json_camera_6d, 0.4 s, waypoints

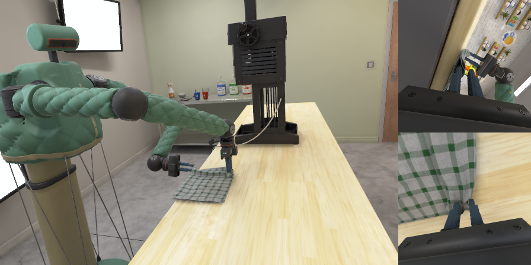R 148 177 1305, 11 94 31, 29 -33 90, 20. L -40 184 1383, 95 8 -29, 5 -99 -9, 15. Camera 1499, -10 -96 -26
{"right": {"position": [0.148, 0.177, 1.305], "rotation": [-0.949, 0.013, 0.315, 0.293, -0.328, 0.898], "gripper": 0.020}, "left": {"position": [-0.040, 0.184, 1.383], "rotation": [0.297, -0.075, 0.952, 0.051, -0.994, -0.094], "gripper": 0.015}}

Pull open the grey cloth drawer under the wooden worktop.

{"right": {"position": [0.147, 0.139, 1.309], "rotation": [-0.949, 0.012, 0.315, 0.294, -0.321, 0.900], "gripper": 0.023}, "left": {"position": [-0.086, 0.186, 1.393], "rotation": [0.292, -0.091, 0.952, 0.072, -0.991, -0.117], "gripper": 0.018}}
